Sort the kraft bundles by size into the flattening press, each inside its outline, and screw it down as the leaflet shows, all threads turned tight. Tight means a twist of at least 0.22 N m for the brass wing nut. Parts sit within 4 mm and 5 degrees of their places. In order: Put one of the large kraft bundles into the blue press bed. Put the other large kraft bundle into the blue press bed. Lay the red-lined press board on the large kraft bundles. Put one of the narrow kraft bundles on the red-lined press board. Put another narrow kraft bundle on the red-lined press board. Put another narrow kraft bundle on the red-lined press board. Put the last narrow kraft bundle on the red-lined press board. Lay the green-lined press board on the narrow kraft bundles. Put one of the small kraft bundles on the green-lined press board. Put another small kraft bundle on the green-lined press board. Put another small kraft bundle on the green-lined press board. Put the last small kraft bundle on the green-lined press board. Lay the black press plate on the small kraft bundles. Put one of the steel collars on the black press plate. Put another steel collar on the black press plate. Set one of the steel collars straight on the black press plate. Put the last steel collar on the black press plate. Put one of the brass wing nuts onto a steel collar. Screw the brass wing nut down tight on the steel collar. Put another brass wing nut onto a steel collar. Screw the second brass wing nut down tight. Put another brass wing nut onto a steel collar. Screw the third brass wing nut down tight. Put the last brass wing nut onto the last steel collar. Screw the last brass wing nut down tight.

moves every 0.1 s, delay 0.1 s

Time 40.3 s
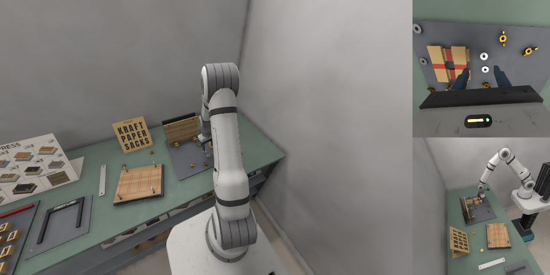C546 R507678404504600501416504446058e511544346

R529511527499507503500
R518512518500505502500
R508508508
hold
hold
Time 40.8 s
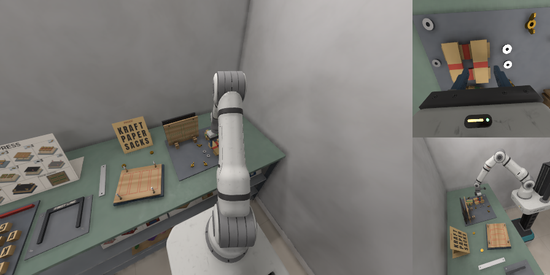C546 R518683414500600500412500453058e520552355

hold
hold
R500508501500501501500
R501516501
R501520501
R501519500
